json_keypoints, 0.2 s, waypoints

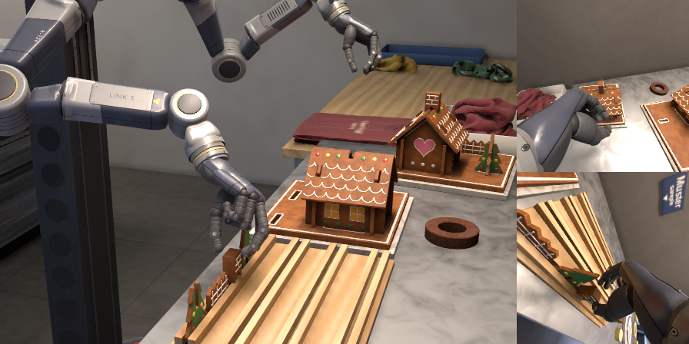R 452 -414 84, 0 -52 -85, 100 0 0, 33, tips 16 24 124, 23 71 125, 6 72 125, -10 40 66, -22 39 60. L 514 281 252, 9 -49 -87, -98 -17 0, 12, tips 15 -33 124, 21 -60 125, 4 -61 125, -12 -61 121, -27 -63 109. Base. Camera 815 -1348 559, -31 89 -33, 95 32 0
{"right": {"points": [452.3, -351.3, 186.1, 426.0, -414.0, 83.6, 478.9, -414.1, 83.8], "thumb": [15.5, 23.6, 124.3], "index": [23.3, 71.1, 125.4], "middle": [6.2, 72.0, 125.0], "ring": [-9.7, 40.4, 66.2], "little": [-21.6, 39.2, 59.6]}, "left": {"points": [503.1, 339.9, 356.0, 498.0, 278.1, 252.0, 529.9, 283.7, 252.1], "thumb": [14.8, -33.1, 124.3], "index": [20.9, -60.2, 125.3], "middle": [4.1, -60.9, 124.8], "ring": [-12.2, -61.1, 121.3], "little": [-27.5, -63.0, 109.2]}, "base": [0.0, 0.0, 0.000]}

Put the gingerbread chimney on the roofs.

{"right": {"points": [451.7, -350.6, 170.3, 427.1, -414.3, 68.4, 477.7, -414.4, 68.8], "thumb": [15.5, 27.0, 123.3], "index": [23.3, 69.7, 125.4], "middle": [6.1, 70.0, 124.5], "ring": [-9.7, 40.3, 65.4], "little": [-21.2, 39.2, 58.9]}, "left": {"points": [504.3, 339.3, 356.5, 498.4, 278.2, 252.1, 530.4, 283.6, 252.2], "thumb": [14.7, -33.0, 124.4], "index": [21.0, -60.3, 125.3], "middle": [4.1, -61.3, 124.3], "ring": [-12.5, -61.0, 121.8]}, "base": [0.2, -0.3, 0.000]}
